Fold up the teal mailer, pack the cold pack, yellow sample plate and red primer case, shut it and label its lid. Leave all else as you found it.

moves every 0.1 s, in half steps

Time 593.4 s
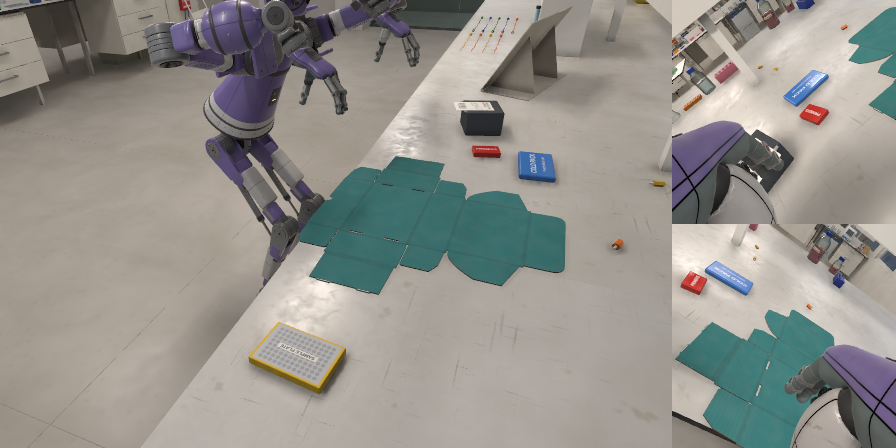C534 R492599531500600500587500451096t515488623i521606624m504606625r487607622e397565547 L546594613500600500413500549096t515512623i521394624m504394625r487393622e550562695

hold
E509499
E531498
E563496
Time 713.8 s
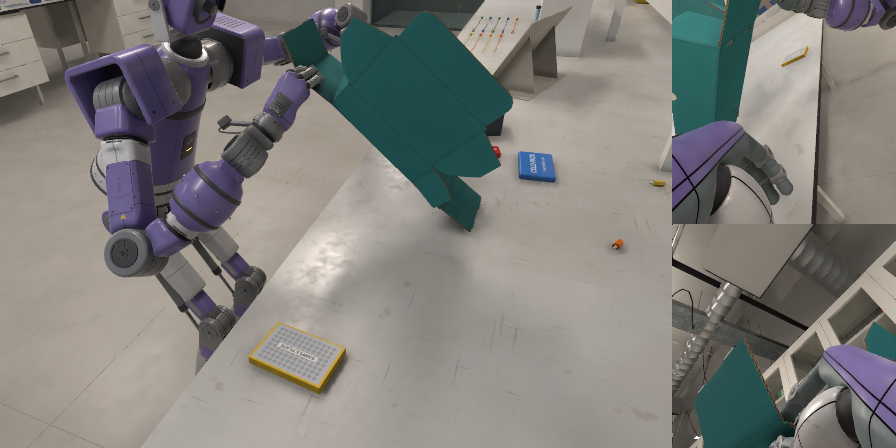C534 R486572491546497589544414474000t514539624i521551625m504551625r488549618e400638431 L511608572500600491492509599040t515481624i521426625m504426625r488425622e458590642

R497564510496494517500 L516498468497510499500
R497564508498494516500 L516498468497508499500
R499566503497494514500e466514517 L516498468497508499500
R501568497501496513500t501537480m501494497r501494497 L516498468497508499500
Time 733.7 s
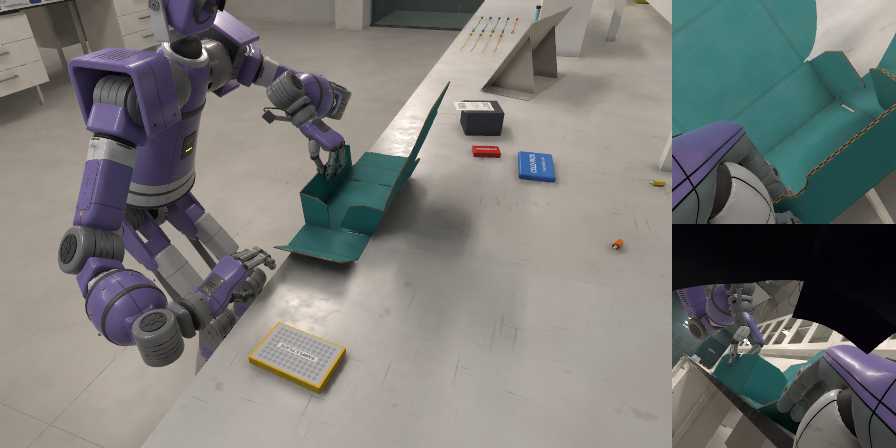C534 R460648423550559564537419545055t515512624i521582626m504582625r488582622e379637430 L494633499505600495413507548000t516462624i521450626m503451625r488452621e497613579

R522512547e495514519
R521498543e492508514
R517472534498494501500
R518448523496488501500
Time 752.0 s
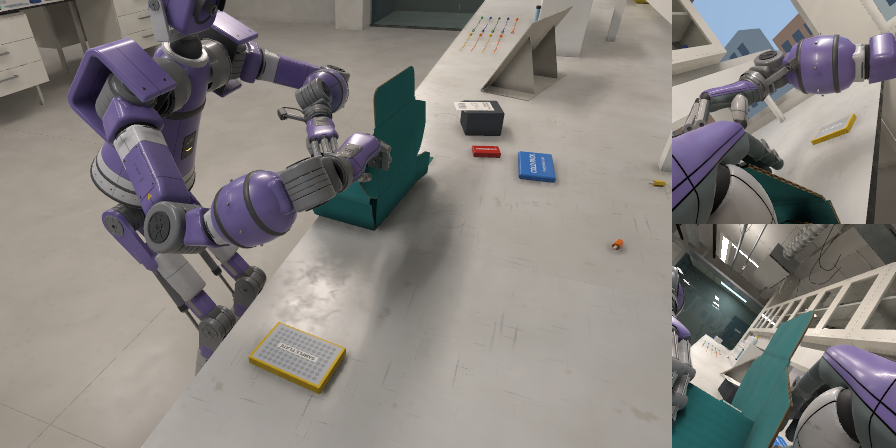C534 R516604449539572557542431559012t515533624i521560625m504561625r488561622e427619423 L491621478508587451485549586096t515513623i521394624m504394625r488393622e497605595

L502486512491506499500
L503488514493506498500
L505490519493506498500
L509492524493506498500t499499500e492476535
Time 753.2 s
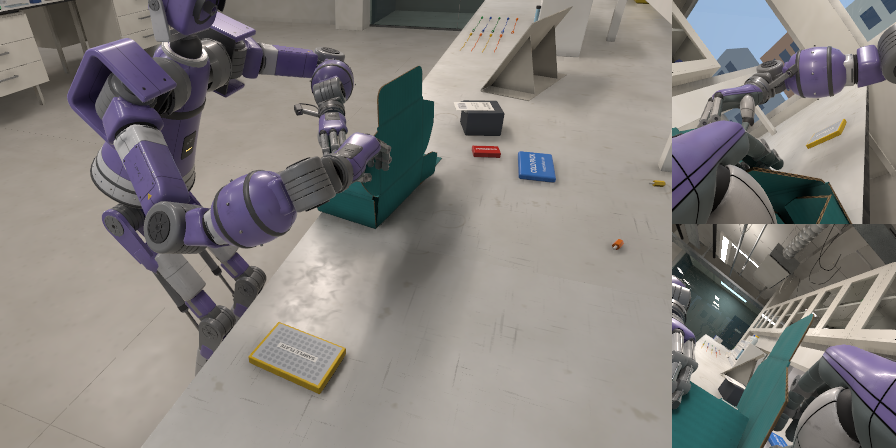C534 R516604449539572557542431559012t515533624i522561625m504561625r488561622e427619423 L496623488504586450494550586096t515512623i521394624m504394625r488392621e494595607

L503522497518500502500
L503522497518500502500t500499500r499502501
L503518497513500501500
L501510497507500502500r499503501
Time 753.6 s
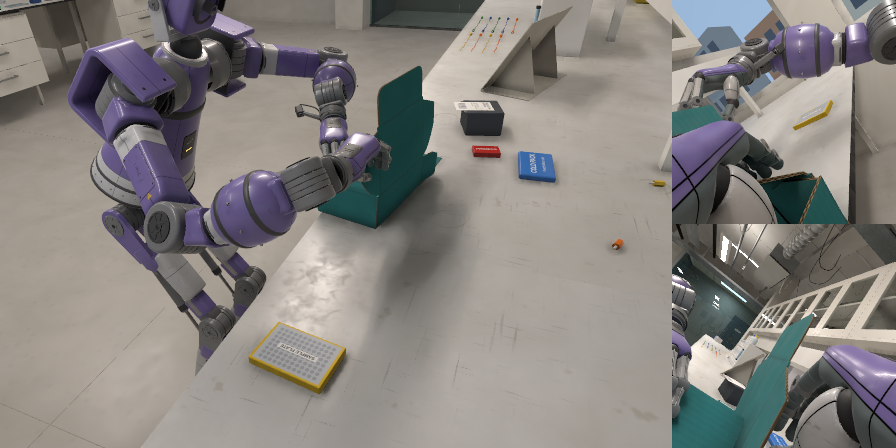C534 R516604449539572557542431559012t515533624i522561625m504561625r488561622e427619423 L496627487503591460494540591096t515512623i521394624m504394625r487391621e497594603

Lr500504501
Lr500505501
Lr500506502
Lm499500500
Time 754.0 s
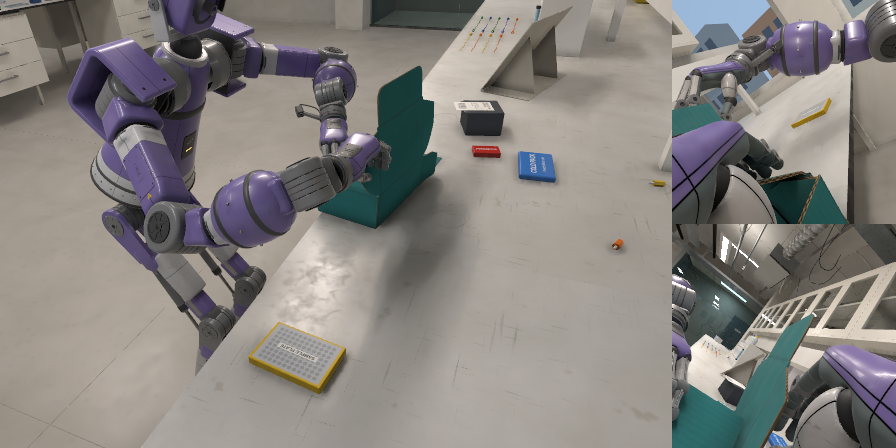C534 R516604449539572557542431559012t515533624i522561625m504561625r488561622e427619423 L496627487503592460494540592096t515512623i521394624m504393625r488391621e497594603

Lr500506502
Lr500507502
hold
hold
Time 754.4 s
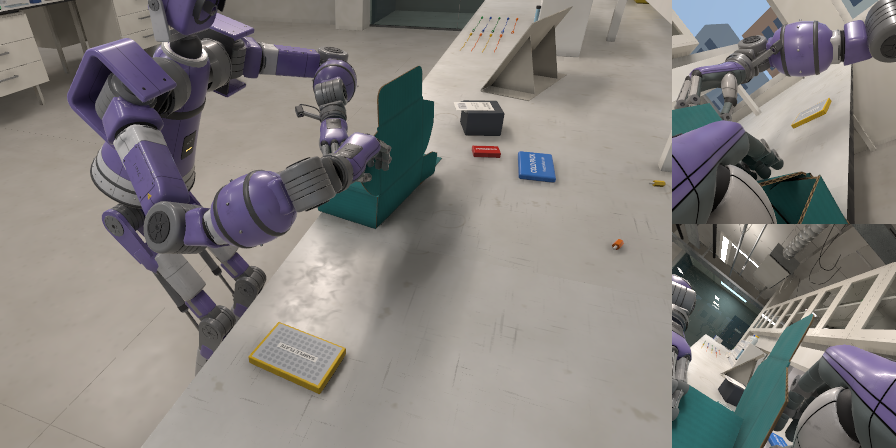C534 R516604449539572557542431559012t515533624i522561625m504561625r488561622e427619423 L496627487503592460494540592096t515512623i521394624m504393625r488392621e497594603

Lr500507502
Lr500508502
hold
Lr500508503
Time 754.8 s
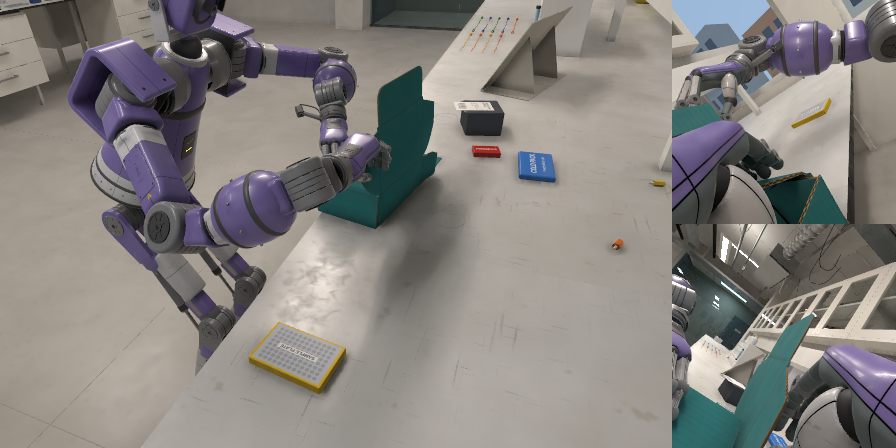C534 R516604449539572557542431559012t515533624i522561625m504561625r488561622e427619423 L496627487503592460494540592096t515512623i521394624m503393625r487392621e497594603

hold
Lm501500500
Lr500508502
hold
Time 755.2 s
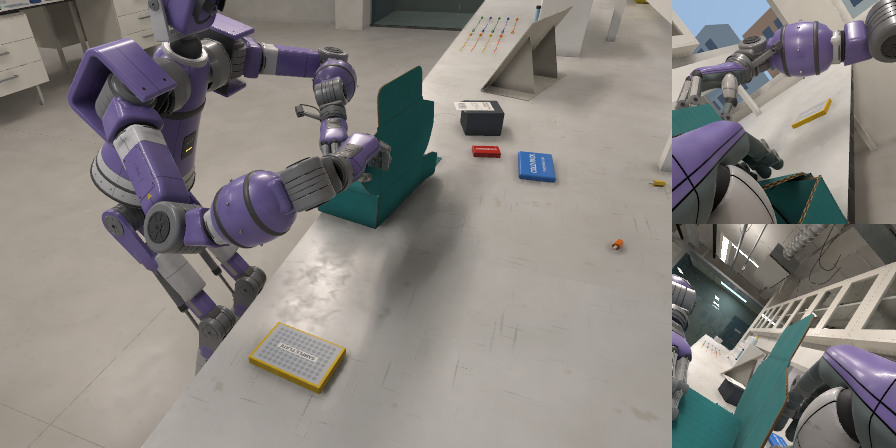C534 R516604449539572557542431559012t515533624i522561625m504561625r488561622e427619423 L496627487503592460494540592096t515512623i521394624m504393625r487393622e497594603

hold
Lr500508502
hold
Lt500499500
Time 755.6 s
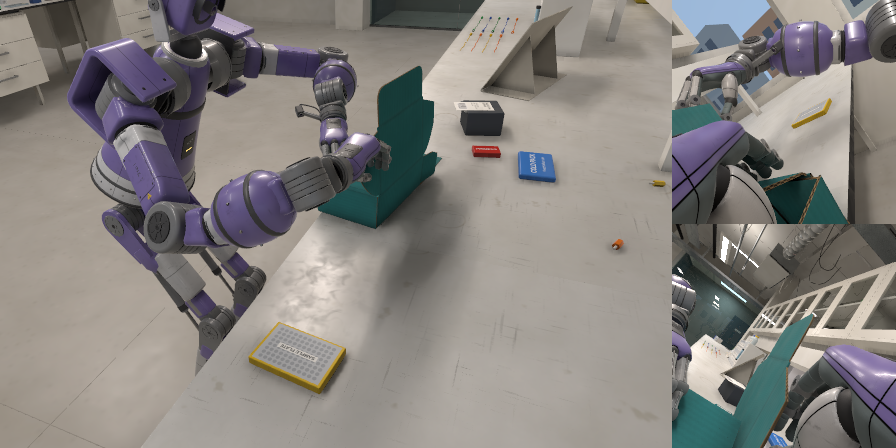C534 R516604449539572557542431559012t515533624i522561625m504561625r488561622e427619423 L496627487503592460494540592096t515511623i521394624m504393625r487393622e497594603

hold
Lt500498500
Lt500499500
Lt500501500
Lr500508501
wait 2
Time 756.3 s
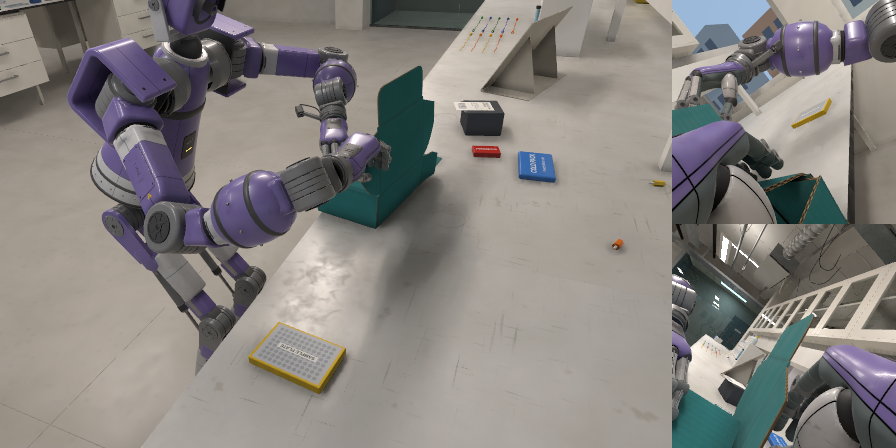C534 R516604449539572557542431559012t515533624i522561625m504561625r488561622e427619423 L496627487503592460494540592096t515512623i521394624m504393625r487393621e497594603

hold
hold
Lr501507502
hold
hold
Lr500507502
hold
Lt499499500r500506502
Lt499498500
hold
Lt500498500r500506502
Lt500497500
hold
hold
hold
hold
Lr501507502
hold
hold
hold
hold
hold
hold
hold
hold
Lr500506502
hold
hold
hold
hold
hold
hold
hold
hold
hold
Lr500507501
hold
hold
hold
hold
hold
hold
Lr500506502
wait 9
Lr500507502
hold
hold
hold
hold
hold
hold
hold
hold
Lr501506502
hold
hold
R488500475t500495500i499505500m500505500r500506500
R474500450t500489500i499511500m500511500r500510499
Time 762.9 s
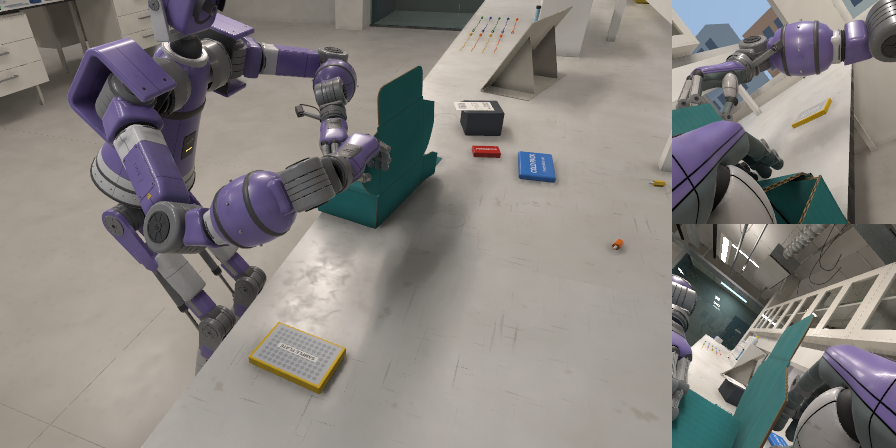C534 R515604447539572557542431559014t515532624i521561625m504562625r488562622e427619423 L496627487503592460494540592096t516509623i521394624m504393625r488393622e497594603

R467500438t500484500i500515500m500515500r500512500 Lr500507502
R463502443498502501500t500483500i500517500m500517500r500515500
R449508474495508504500r500513500
R431514505490512508500
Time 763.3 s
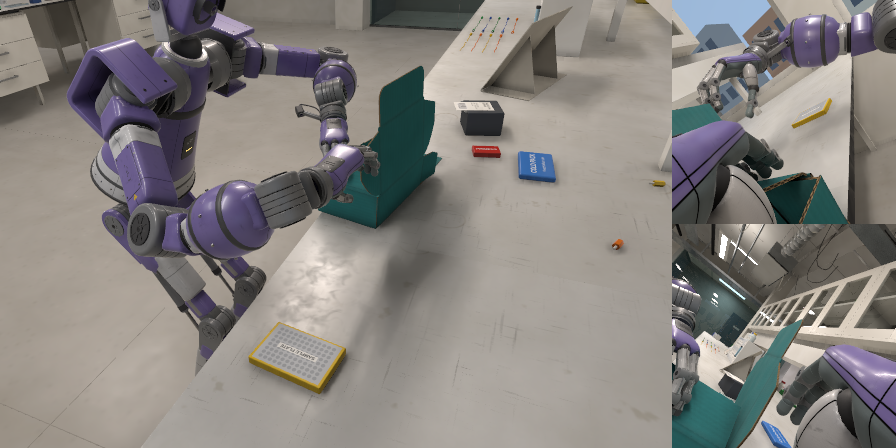C534 R506604437540573555544432558050t515514624i521580625m504580625r488578622e419618419 L496627487503592460494540592096t516509623i521394624m504393625r488393622e497594603

R425520527487516511500
R433520538485516512500
R471518554485504512500
R510516565487492511500
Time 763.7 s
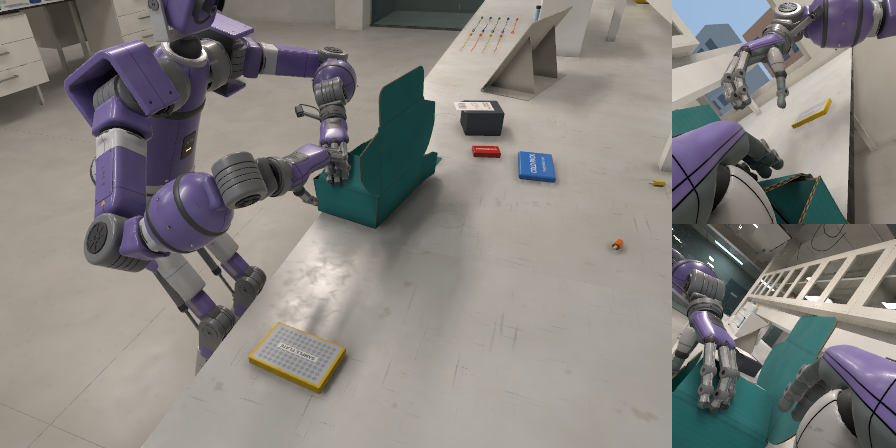C534 R494609444538582543555443561055t515512624i521582625m504582625r488582622e403621416 L496627487503592460494540592096t515509623i521394624m504393625r487393622e497594603

R535514570489486511500 Lt499500501
R544512569489484511500 Lt499501500
R543512563486486509500
R541510557486490509500 Lt500499500
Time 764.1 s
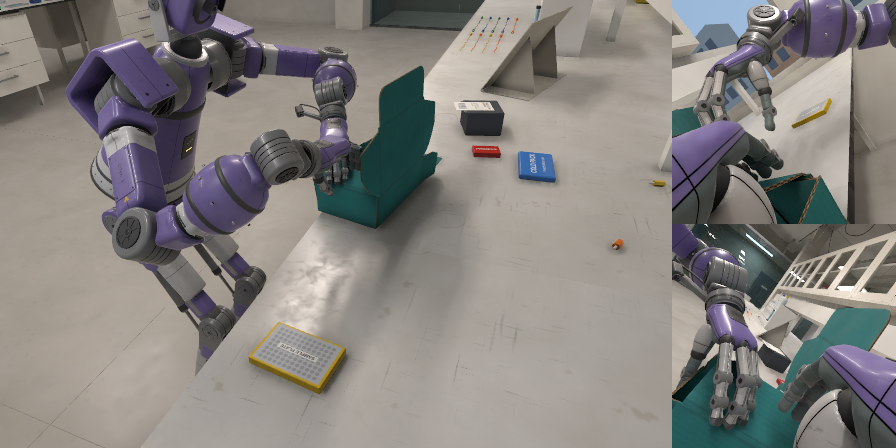C534 R502612459527588538552453571055t515512624i521582625m504582625r488582622e416620419 L496627487503592460494540592096t515509623i521394624m504393625r488393622e497594603

R539510551486494509500
R534512545485496510500 Lt500498500
R526518535484496508500
R518524523486498508500 Lr499506501
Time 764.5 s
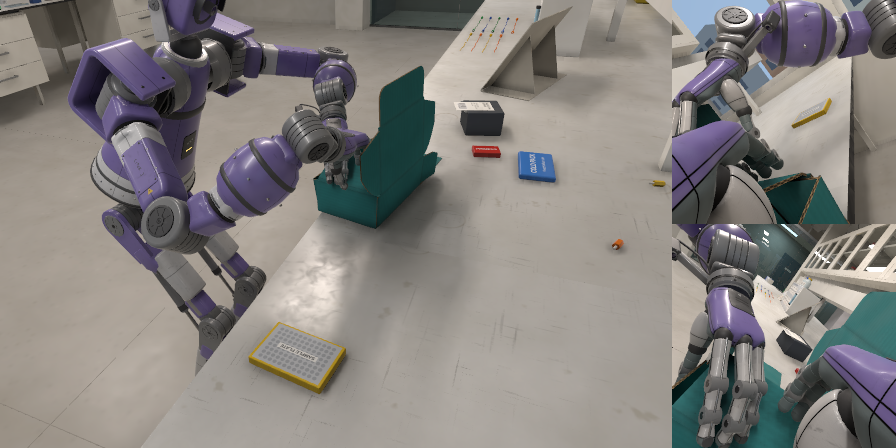C534 R508615468519594529552465578055t515512624i521582625m504582625r488582622e428617422 L496627487503592460494540592096t516508623i521394624m504393625r488393622e497594603

R509532512488500509500
R504534505488500507500
R501530502488500507500
R500526500488500507500i500500501
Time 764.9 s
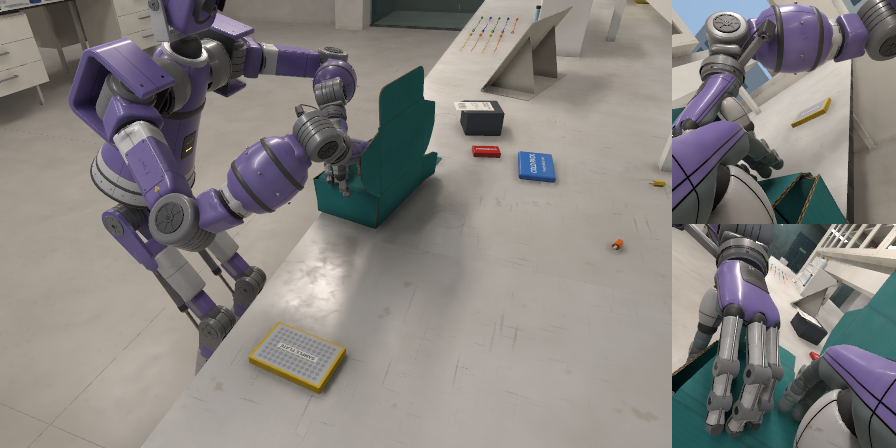C534 R509622469513597520553476581055t515512624i521582625m504583625r488582622e430616424 L496628487503592461494539592096t516508623i521394624m504393625r487396622e497594603

R499518498493500505500m500498501 Lr501503501
Lr501501501
Lt499503500
Rm500497500 Lt499504500r501499500
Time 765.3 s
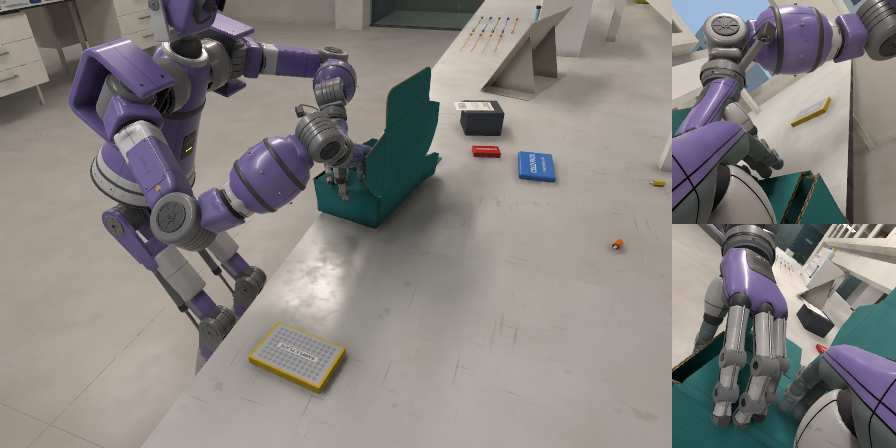C534 R509624469511598518554479582056t515512624i521582626m504583626r488582622e431616424 L496628487502592461494539592096t516508623i521394624m504393625r487397623e497594603

Rm500497500 Lr501499500
Rm500497500 Lr500498499
Rm500497500 Lr500498499
Rm500497500 Lm499501500r500498499
hold
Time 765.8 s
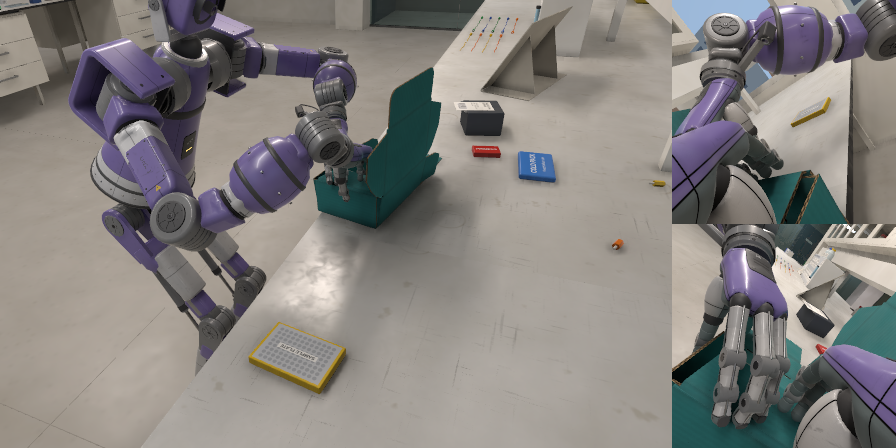C534 R509624469511598518554479582055t515512624i521582626m504583626r488582622e431616424 L496628487502592461494539592096t515512623i521394624m504393625r488394622e497594603

Rm501496500 Lr500499500
hold
Lm500501501
Rm500497499
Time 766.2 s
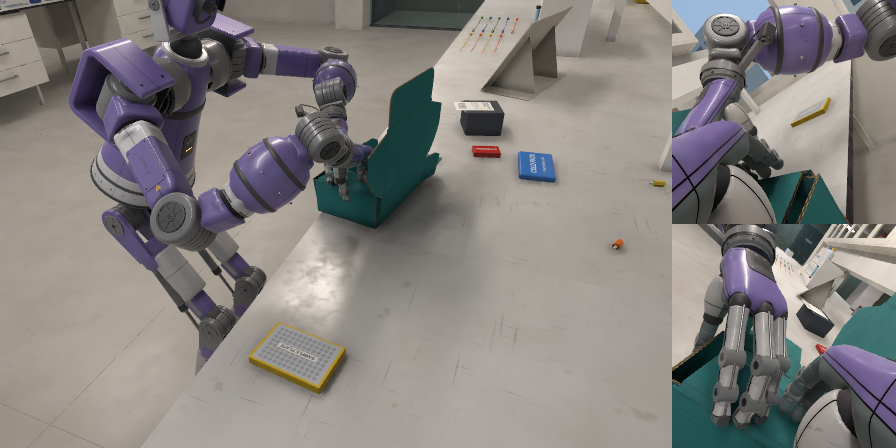C534 R509624469511598518554479582055t515512624i521582626m504582626r488582622e431616424 L496628487502592461494539592096t515512623i521394624m504393625r488393622e497594603

hold
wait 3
Rm500498500 Lm499502500
hold
L501498504502504499500
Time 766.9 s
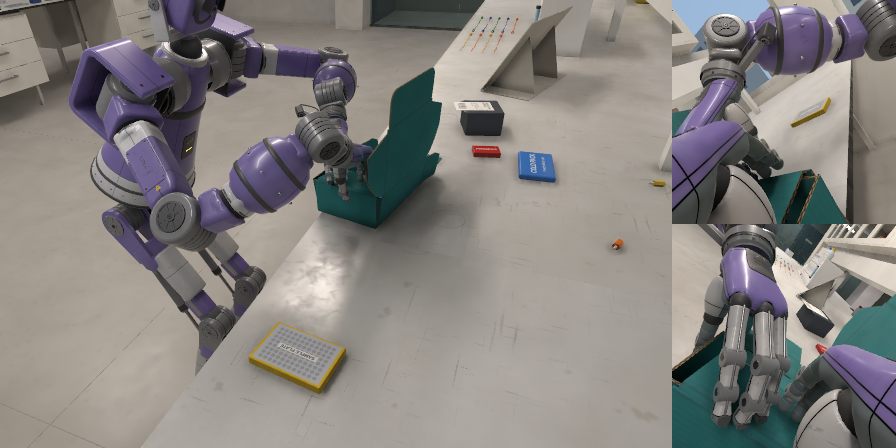C534 R509624469511598518554479582055t515512624i521582626m504581625r488582622e431616424 L496628487502592461494539592096t515512623i521394624m504393625r488393622e497594603

Rm500498500 L504494505502512499500m500502500
L505492509500516500500m500503500
Rm500499500 L505492509500518500500m500501500e502474506
L506494510500518500500t500501500m500499500
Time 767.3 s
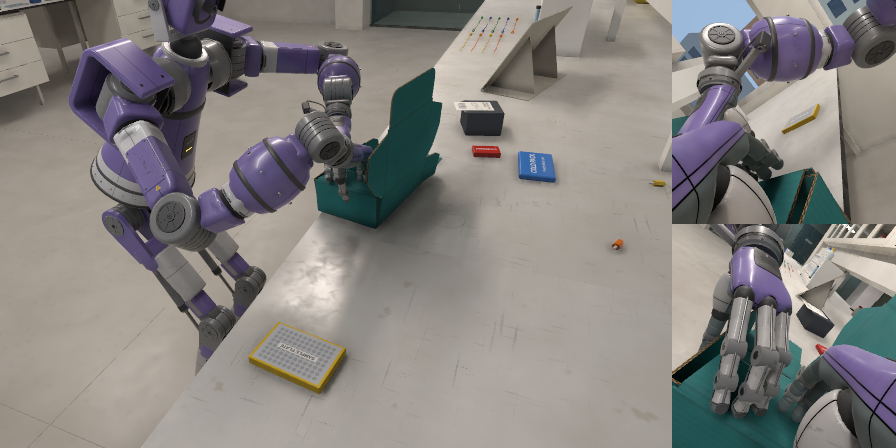C534 R509624469511598518554479582054t515512624i521582626m504581625r488582622e431616424 L497626489499592461504539592096t515512623i521394624m504395625r488393622e497590604

L505498513500518500500
L504500516500520500500
L504502516500520500500
Rm500500501 L502506512501514502500t499499500
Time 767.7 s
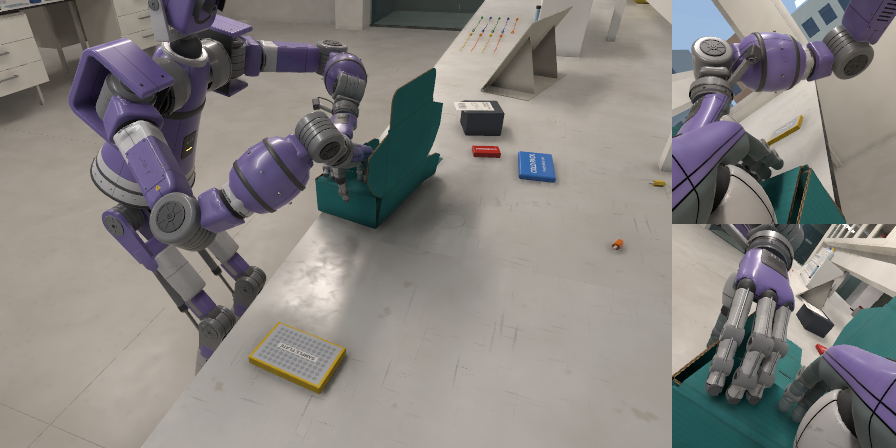C534 R509624469511598518554479582054t515512624i521582626m504581625r488582622e430616424 L497626492493592462517539591096t516513623i521394624m504394625r488393622e497590605

L501510508503508501500
L501516504502504499500t498499500
L500516500502502499500t499500500
L500516500
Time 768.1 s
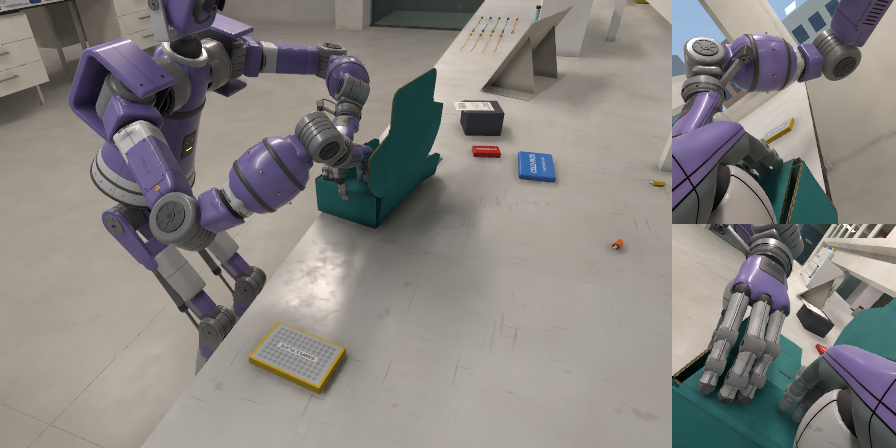C534 R509624469511598518554479582054t515512624i521582626m504581626r488582622e430616424 L497628493492592462520539590096t515512623i522393624m504391624r488393622e496592605

hold
Rm500501500 Li499503501m500505501
Lm500506502
Li499504501m500507502
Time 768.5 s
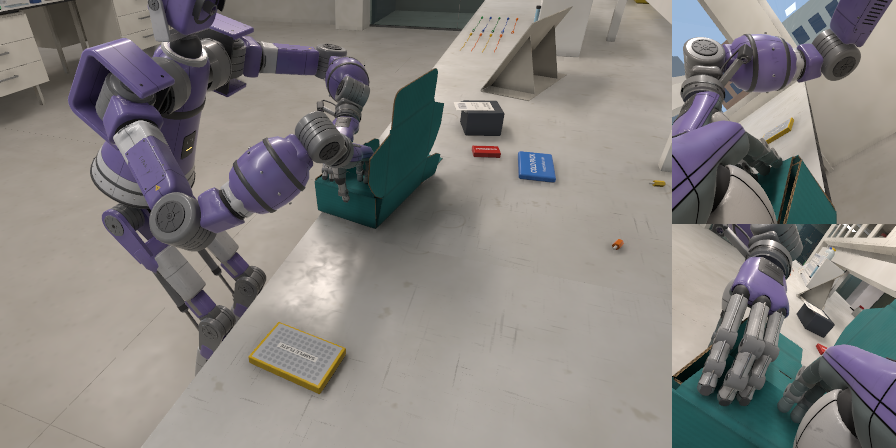C534 R509624469511598518554479582054t515512624i521582626m504581626r488582622e430616424 L497628493492592462520539590096t515512623i521392623m504389624r488393622e496592605

Rm500501500 Lm500508502
Rm500501500 Li500504501m500509502
Rm500501500 Li500504501
Rm500501500 Lm499510502
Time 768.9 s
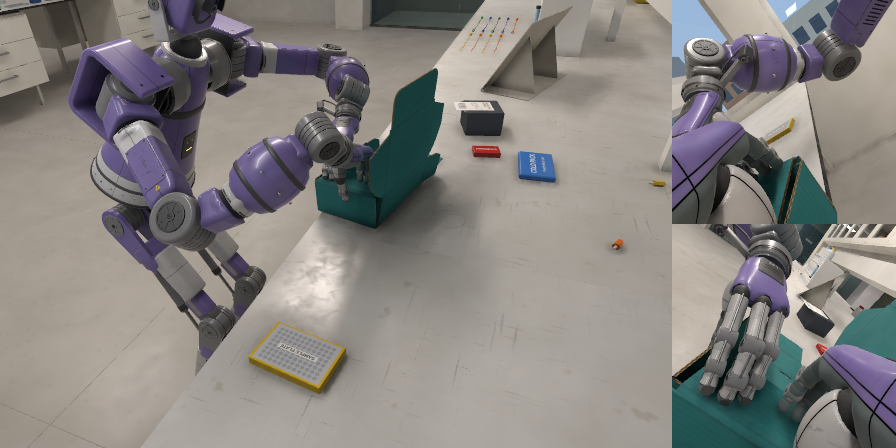C534 R509624469511598518554479582055t515512624i521582626m504582625r488582622e430616424 L497628493492592461520539590096t515512623i521394623m504390624r488393622e496592605

Li500505502
Li500507502m499510503
Lt500499500i500508503m500510503
Lt500498500i500509502m500511502
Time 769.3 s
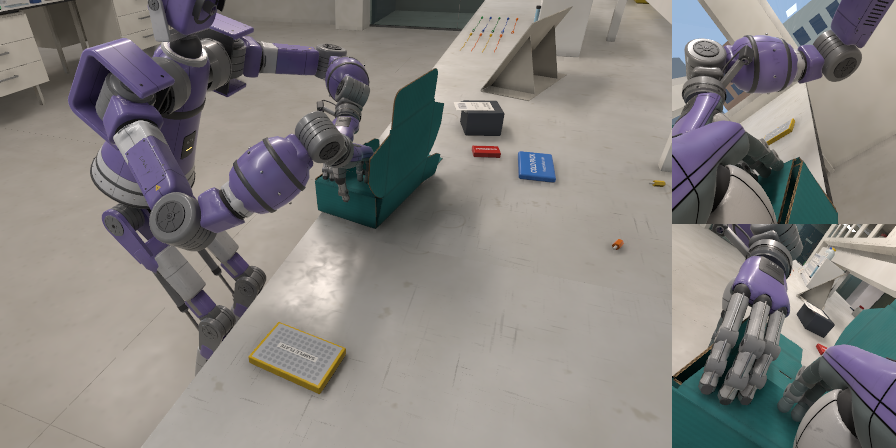C534 R509624469511598518554479582055t515512624i521582626m504583625r488582622e430616424 L497628493492592461520540589096t515512623i521396624m504392625r488393622e496592605

Li500509502m500510502
Rm500499500 Lt500498500i500509502
Lt500498500i500509502
Lt499498500i500509502
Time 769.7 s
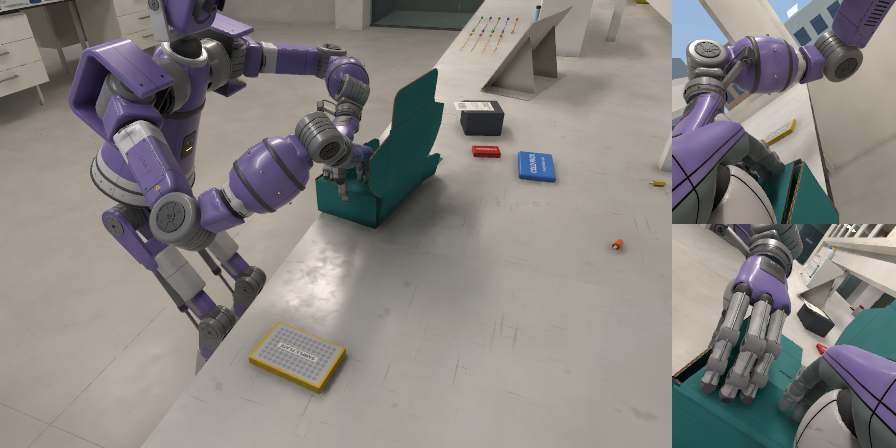C534 R509624469511598518554479582055t515512624i521582626m504582625r488582622e431616424 L498628493492592461520540589096t516510623i521399625m504394626r488393622e496592605

Lt499498500i500510502
hold
hold
Lm500507501
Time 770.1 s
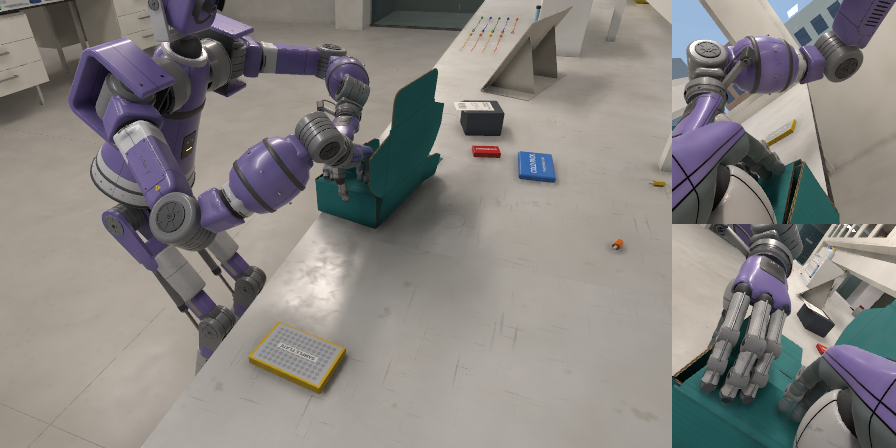C534 R509624469511598518554479582055t515512624i521582626m504582625r488582622e431616424 L498628493492592461520540589096t516509623i521400625m504395626r488393622e496592605

R503506501495500504500
R504516505488500509500 Lt498499501
R507522506483500511500 Lm500506501
R506526504483500511500 Lt498499500m500505501
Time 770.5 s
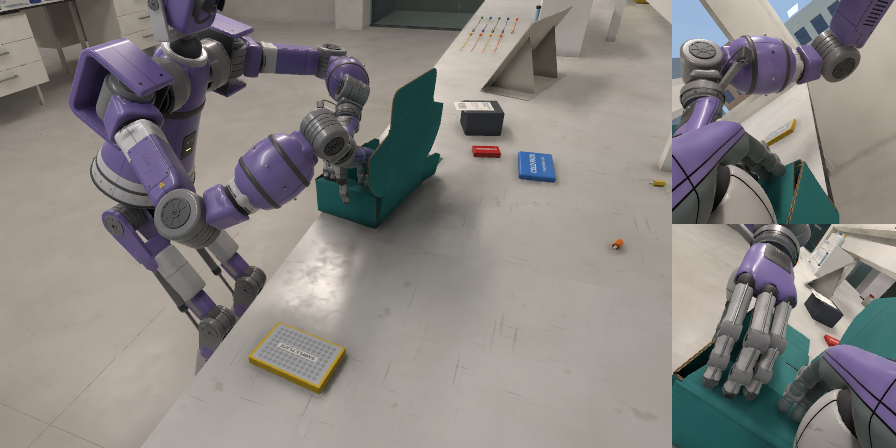C534 R510627470506599510555488583055t515512624i521582626m504582625r488582622e433615425 L498628493492592461520540589095t516509623i521402626m504396626r488393622e496592605

R503522501486500509500
Lm501504501
R501506497 Lt498499501i500508502m501502500
Lt498499501m501500500
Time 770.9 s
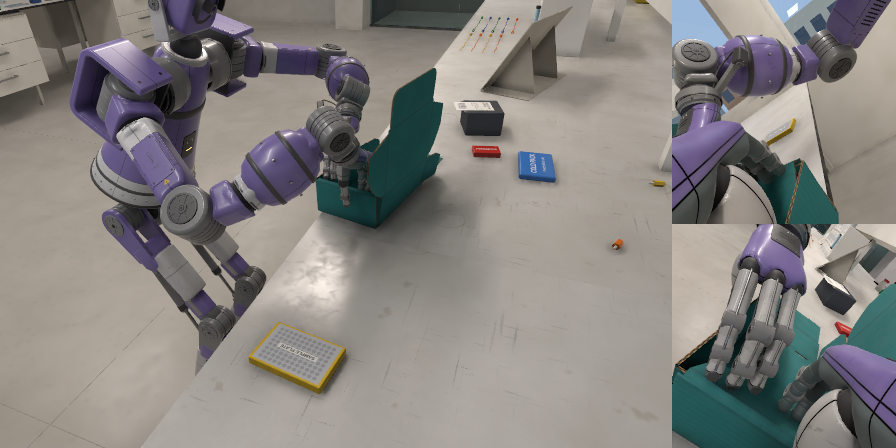C534 R510629470502600505555495583055t515512624i521582626m504582625r488582622e435614425 L498628493492592461520540590093t516508623i521400626m504399626r488393622e496592605

Lm501499500
L499512498t499500500m500497500
Lt499500499m500497499
R502512499496500501500i500499499 Lm500496499
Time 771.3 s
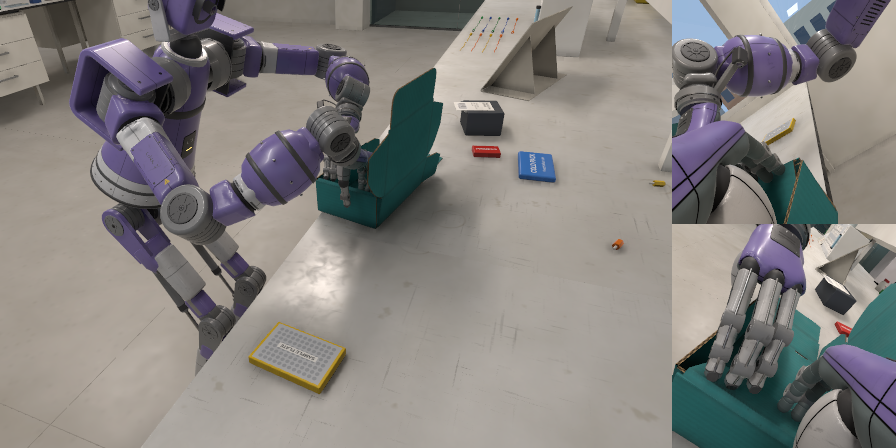C534 R510629470502600504555495583055t515512624i521582626m504582625r488582622e435614425 L498628493492592461520540590094t515508623i520400626m504397626r488393622e496592605

R505520502491500505500 Lm500495499
R511520511491500505500 Lt499500500i501509502
R513514518
R510510515
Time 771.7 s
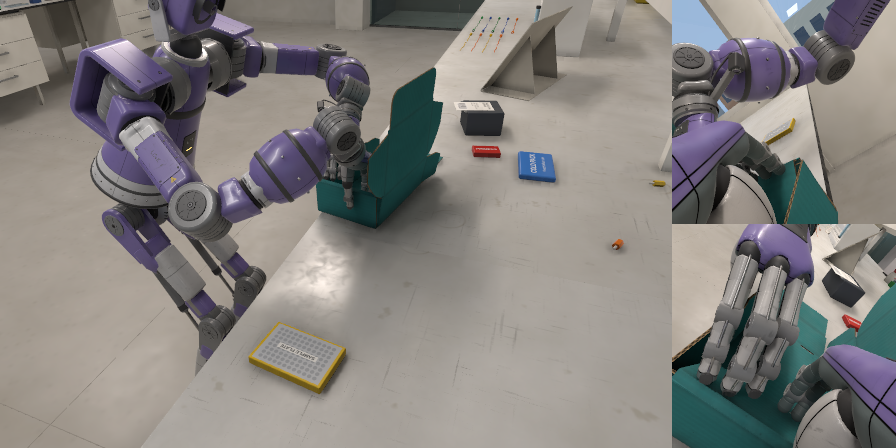C534 R512632473500600500555500584055t515512624i521581625m504582625r488582622e438614428 L498628493492592461520540590096t515508623i521400626m504394625r488393622e496592605

hold
R502502499m500499500
hold
Li500508502
hold
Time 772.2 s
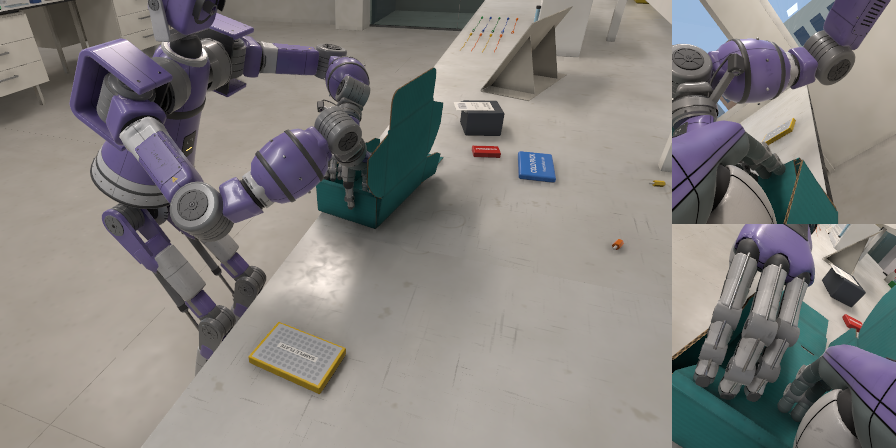C534 R512632473500600500555500584054t515512624i521581625m504582625r488582622e438614428 L498628493492592461520540590096t515508623i521400626m504394625r488393622e496592605

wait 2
Li501507501
Li501506501
Li501505501
Lt500500499
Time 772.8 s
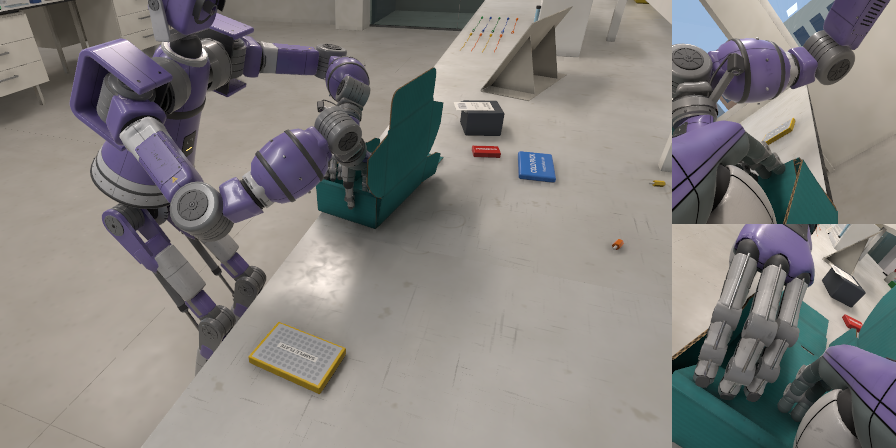C534 R512632473500600500555500584054t515512624i521581625m504582625r488582622e438614428 L498628493492592461520540590096t515508623i521399626m504393625r488393622e496592605

Lt500501500
Lt500500501i500507501
Ri500501501 Lt500501501
Lt500503500m500501501
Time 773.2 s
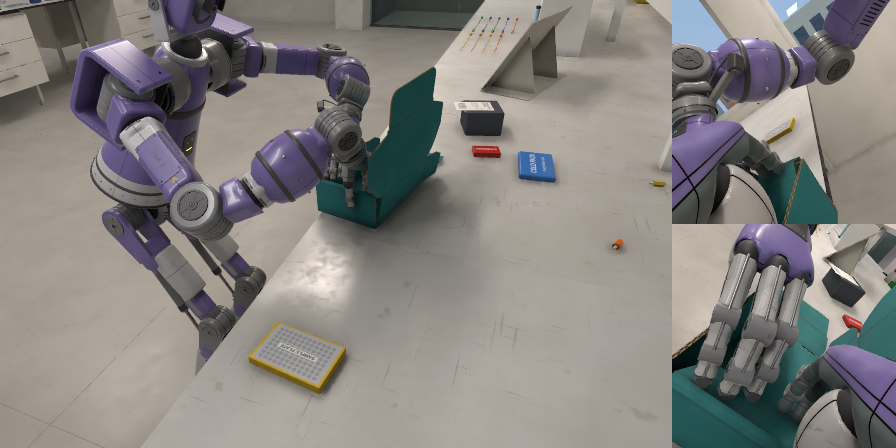C534 R512632473500600500555500584055t515512624i521581625m504582625r488582622e438614428 L498628493492592461520540590096t516509624i521399625m504393625r488393622e496592605

Li500508502
Lt499503499i500509503
Li500510502
Lt499501499
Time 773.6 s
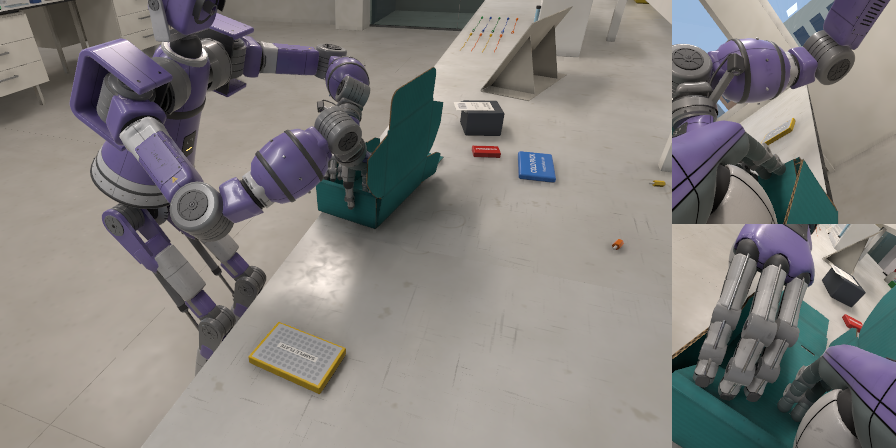C534 R512632473500600500555500584055t515512624i521582626m504582625r488582622e438614428 L498628493492592461520540590096t515512623i521400626m504394626r488393622e496592605

Li500508501
Rt500506500i500495500r500494500
R499502496t500511500i500489500r500489500 Lt500500501
R498502494t500508500i500492500r500488500 Li500509502m501499500
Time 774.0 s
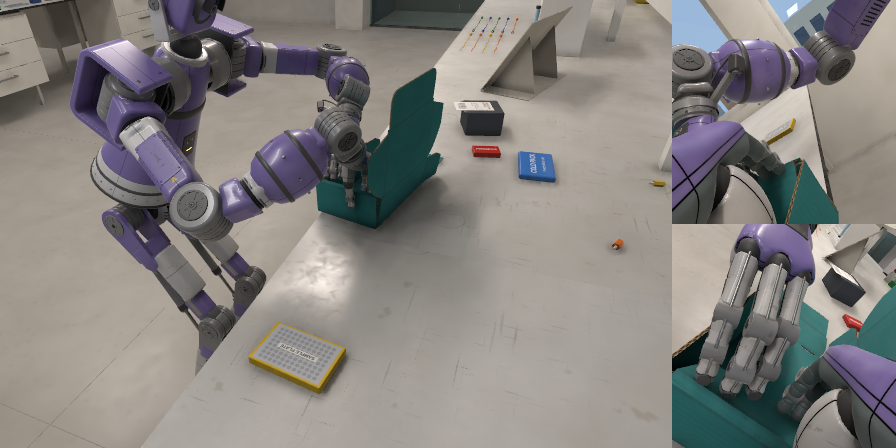C534 R512632472500600500555500584049t515516624i521578626m504582625r488575622e438614428 L498628493492592461520540590096t515513622i521400625m504395626r488393622e496592605

R498500494i500497499m500498499r500499500
R498502494501502502500t500506499
R498502494t501510499i500496499m500494500r500499500 Lm500499499
R496502495r500498500
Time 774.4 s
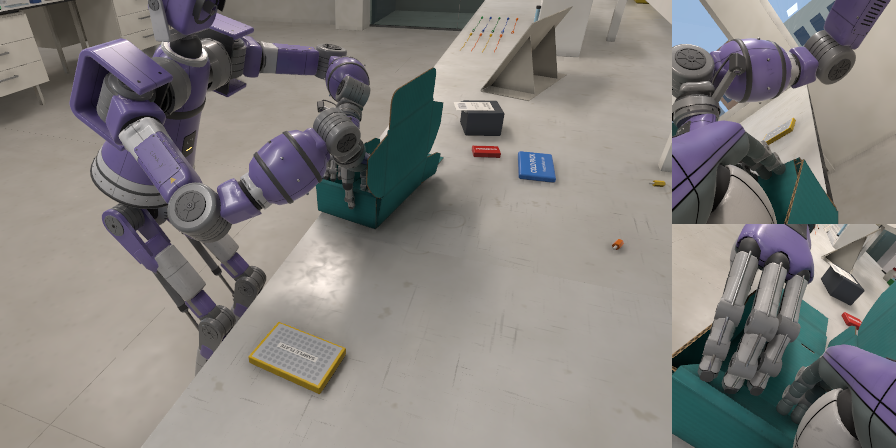C534 R511632472499600500556500583043t515520624i521577625m504579625r488575622e437614427 L498628493492592461520540590096t515512623i521400626m504394625r488393622e496592605

R495502493i500493500
Rt501509498i500493499m500495499r500496499 L497510499
R498500494t501510498i500492499m500494499 L499508498
R497500493t501511498i500491499m500494499r500498500 L499504498
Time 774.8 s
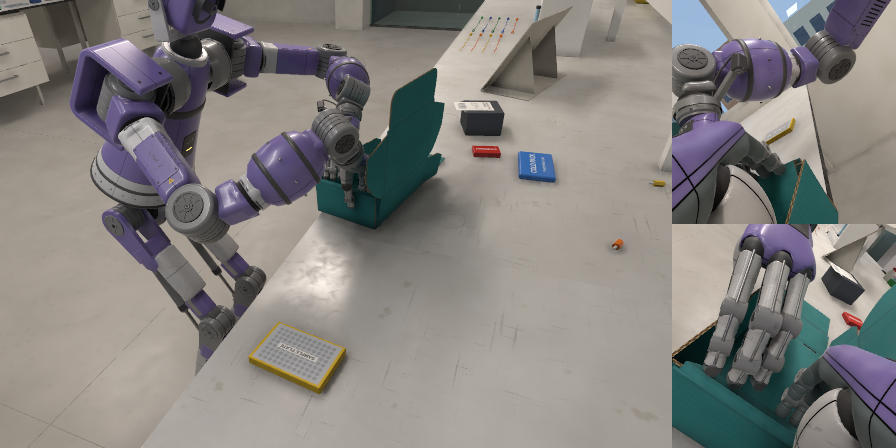C534 R511633471499600500556500583035t515524624i521573625m504574625r488571621e437614427 L498628493491592461520540590096t515512623i521401626m504393625r488393622e496592605

R497500493t501512498i500491499m500495499r500499500 L499502498
R496500495t501512497i500491498m500495499r500499500 L497500499
R496500495t501513497i499489498m500494499r500498500 L498498501504502499500i499507501
R498500494t501514497i499489498m500494499 L500496500
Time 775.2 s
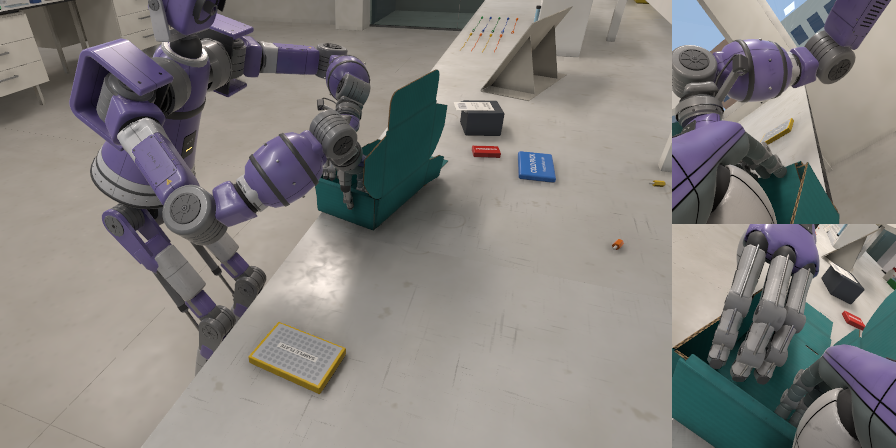C534 R510633469499600500556500583029t516527623i521571625m504572625r488570621e436614426 L497627493491592463521538590096t515512623i521404627m504393625r488393622e496592605

R498500494t501514497i499488498m500494499r500498500 L500494500
Rt501516496i500488498m500494499r500498500 L500494500i500495499
Rt501518495i500487497m500493498r500498500 Li501488498
Rt501519494i500486496m500492498r500498500 Li501487497
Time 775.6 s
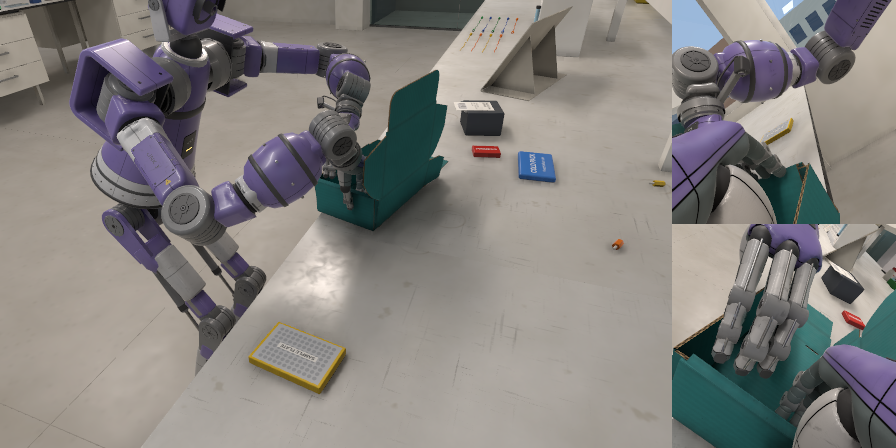C534 R509633469499600500556500583026t515528624i521569625m504570625r488568621e435614426 L498626493492593463521538590096t515512623i521399626m504393625r488393622e497591605

Rt501520494i500486496r500497499
Rt501521493i499486496m501492498
Rt502523493r500497499
Rt502524491i499485496r500498500
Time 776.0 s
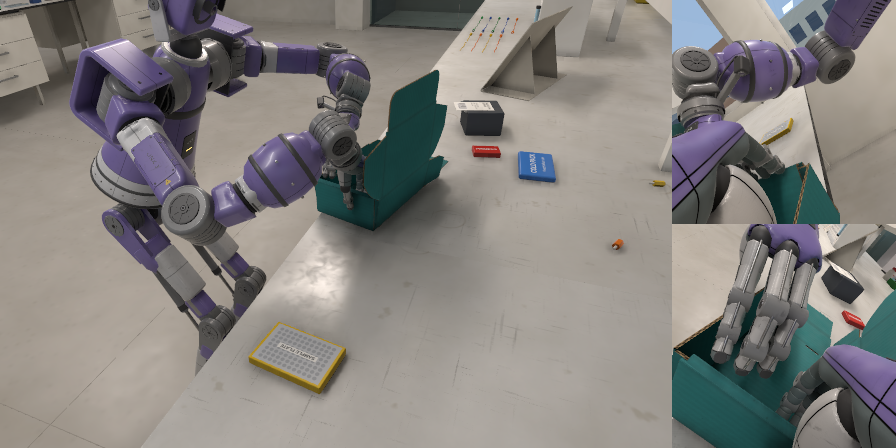C534 R509633469499600500556500583024t515529624i520568625m504568625r488566621e435614426 L498626493492593463521538590096t515512623i521399626m504393625r488393622e497591604

Rt502525491i500485496m500492497
Rt502526490i500484496m500491497
Rt502527490i500483495m500490497r500497500 L498500501
hold
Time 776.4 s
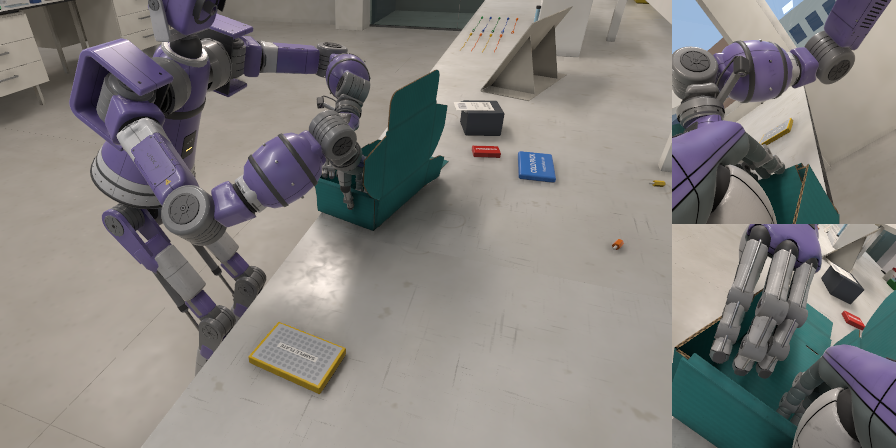C534 R510633469499600501556500583023t515530624i521567625m504568625r488565621e435614426 L497626493492593463521538590096t515512623i521399626m504393625r488393622e497591605

Rt502529489i499482495r500497499
Rt502530488i499482494r500496499
Rt502531487m501490496
hold
Rt503533486i500481493m501489496
hold
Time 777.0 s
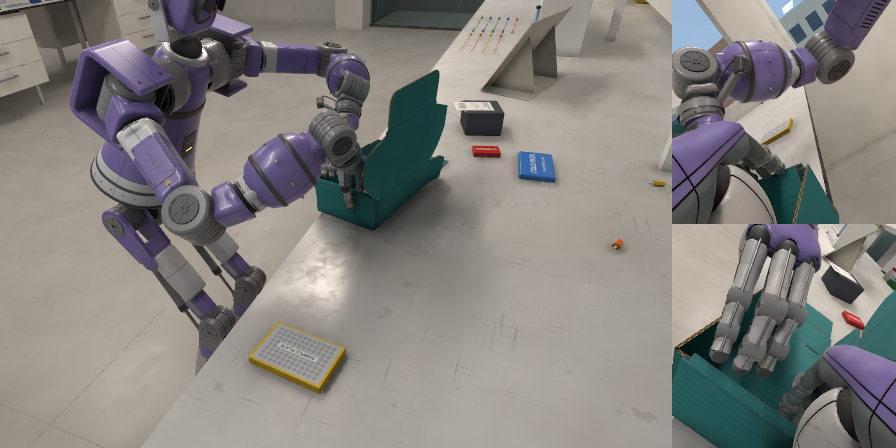C534 R510633469499600501556500583021t515530624i521566625m505567625r487564621e435614426 L497626493492593463521538590096t515512623i521399626m504393625r488393622e497591605

Rt503534485i499480493r501496499
Rt503535484i499479493
Rt503536482i499479492m500489495r501495499
hold
Rt504537482i499478492m500488495
